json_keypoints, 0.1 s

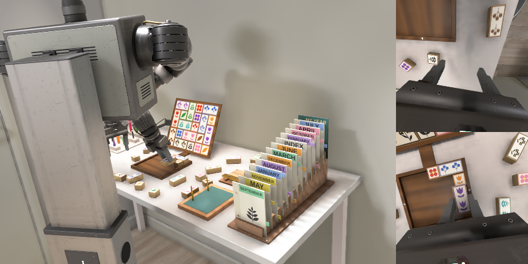R 396 -73 865, 31 -23 -92, -51 -86 4, 30. L 438 168 883, 0 0 -100, -76 65 0, 76. Base. Camera -890 -581 1452, 91 25 -33, 23 -97 -11
{"right": {"points": [358.8, -45.7, 975.5, 409.2, -51.7, 863.9, 383.7, -95.3, 866.1]}, "left": {"points": [437.5, 168.1, 1002.5, 401.1, 199.5, 882.5, 474.3, 136.9, 882.6]}, "base": [0.0, 0.0, 0.000]}

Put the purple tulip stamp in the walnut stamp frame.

{"right": {"points": [358.0, -45.9, 968.3, 406.3, -55.6, 856.9, 385.0, -91.9, 858.8]}, "left": {"points": [437.2, 167.8, 1002.7, 401.0, 199.3, 882.6, 474.1, 136.6, 882.7]}}
